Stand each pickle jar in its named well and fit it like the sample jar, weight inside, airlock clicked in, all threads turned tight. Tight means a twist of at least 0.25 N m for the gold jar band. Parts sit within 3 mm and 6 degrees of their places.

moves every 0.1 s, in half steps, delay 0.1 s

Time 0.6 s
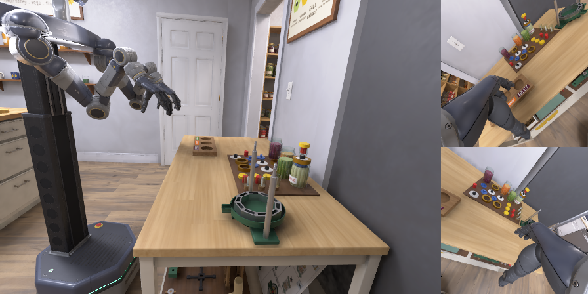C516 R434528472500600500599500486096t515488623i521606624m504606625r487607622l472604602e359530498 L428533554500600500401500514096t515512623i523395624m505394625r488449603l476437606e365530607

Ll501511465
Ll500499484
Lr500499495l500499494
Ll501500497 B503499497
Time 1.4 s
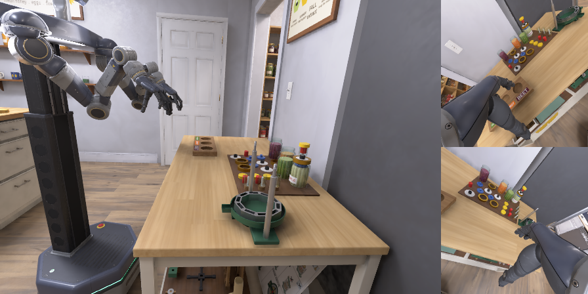C516 R437527465500600499598500482096t515488623i521606624m504606625r487607622l472604602e367530493 L435533547500600500402500519096t515512623i523394624m506394625r490460566l479461560e380530600

B545489449
L501500494 B550488444
B552486440
B553486439
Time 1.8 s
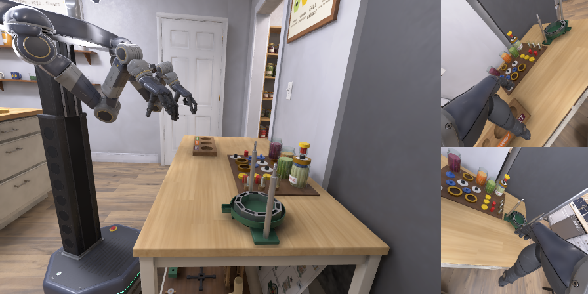C516 R449528437500600500594500466096t515488623i521606624m504606625r487607622l472604602e384530475 L461533518500600500406500535096t515512623i523394624m506394625r490460566l479461560e415530579

B551486441
B548487444
B543489450
B537491458
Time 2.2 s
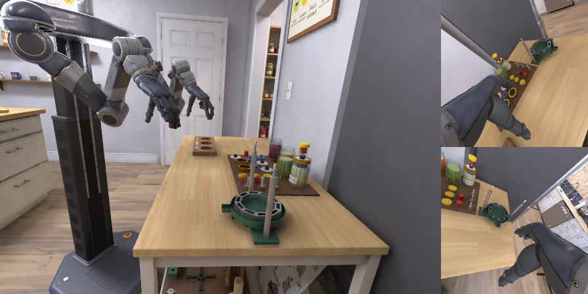C516 R455528405500600500586500449096t515488623i521606624m504606625r487607622l472604602e397530456 L481533482500600500414500551096t515512623i523394624m506394625r490460566l479461560e446530553

B529493467
B519496478
B509498489
hold
